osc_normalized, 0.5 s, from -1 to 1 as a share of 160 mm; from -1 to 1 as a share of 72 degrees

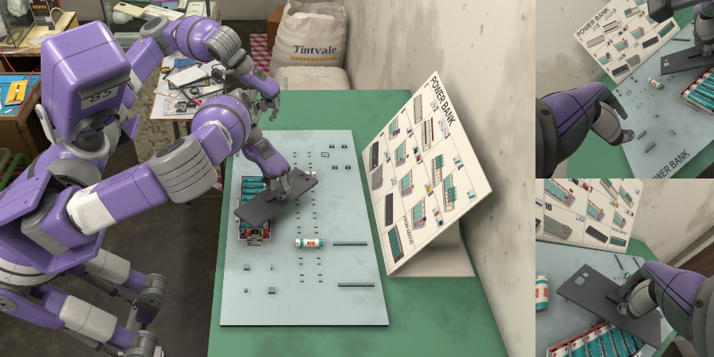R 520 -1 79, 6 -5 -100, 70 -71 8, 9, tips 15 36 124, 24 60 125, 7 60 125, -10 43 56. L 489 252 111, 0 -1 -100, -98 18 0, 13, tips 15 -27 124, 15 -66 125, 6 -43 74, -10 -40 66. Base. Camera 509 -857 911, -1 73 -68, 100 0 -1

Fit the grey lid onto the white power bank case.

[-0.075, 0.007, -0.002, 0.005, -0.004, -0.479, 1.00, 0.000, 0.000, 0.000, 0.000, 0.000, 0.000, 0.000, 0.000, 0.000, 0.000, 0.000, 0.000, 0.000, 0.000, 0.000, 0.000, 0.000, 0.000, 0.74, 0.000, 0.000, 0.000, 0.000, 0.000, 0.000, 0.000, 0.000, 0.000, 0.000, 0.000, 0.000, 0.000, 0.000, 0.000]
